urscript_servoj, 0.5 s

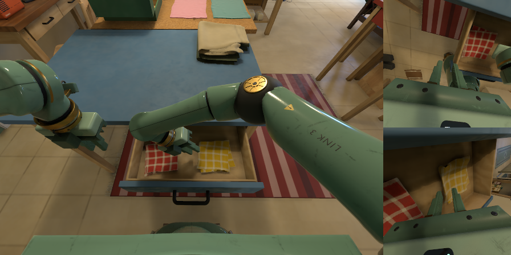R joints 93 -16 -119 70 134 -128 135, 420 -6 724, 0 -64 -77, 0 -77 64, 24. L joints 88 67 -77 139 123 -114 108, 372 258 861, 0 0 -100, 0 -100 0, 24. Torso joints 211. Base. Head 0 57. Camera 194 0 1230, 54 0 -84, 0 -100 0
servoj([1.6213, -0.2879, -2.0717, 1.2228, 2.3322, -2.2291, 2.3605]) # right
rq_move(200) # right
servoj([1.5407, 1.1778, -1.3454, 2.4255, 2.1406, -1.9982, 1.8914]) # left
rq_move(199) # left
set_torso([0.211])
set_base([0.000, 0.000, 0.0000])
set_head([-0.0016, 0.9986])

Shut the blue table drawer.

servoj([1.6827, -0.2484, -2.0238, 1.3192, 2.3392, -2.1974, 2.3709]) # right
set_base([0.000, 0.000, 0.0001])
